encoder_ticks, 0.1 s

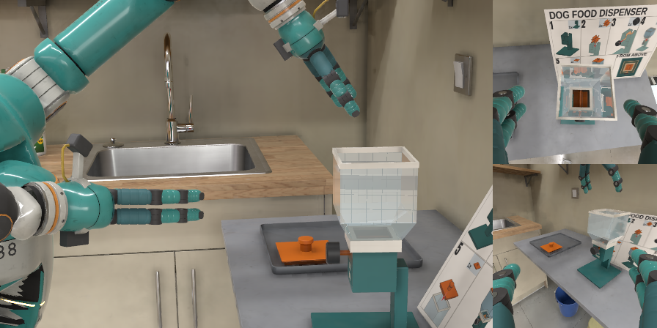R joints 28 14 6 134 74 -82 67, 388 -47 279, 35 92 -17, 94 -34 7, 126, tips 0 -75 146, 12 74 147, -12 74 147. L joints 135 61 -110 89 -83 71 -22, 584 223 376, 54 16 -83, 29 -96 0, 117, tips 0 68 146, 12 -67 147, -12 -67 147. Torso joints 487. Base. Camera 810 -848 529, -33 92 -22, 94 34 -2
2371,2205,2122,3576,2891,1116,2812,126,0,-75,146,12,74,147,-12,74,147,3581,2747,791,3066,1107,2854,1798,117,0,68,146,12,-67,147,-12,-67,147,487,0,0,2048

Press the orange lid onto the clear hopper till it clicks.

2376,2207,2123,3578,2890,1115,2816,126,0,-75,146,12,74,147,-12,74,147,3616,2850,768,3147,1097,2851,1766,99,0,59,146,12,-56,147,-12,-56,147,486,0,0,2048
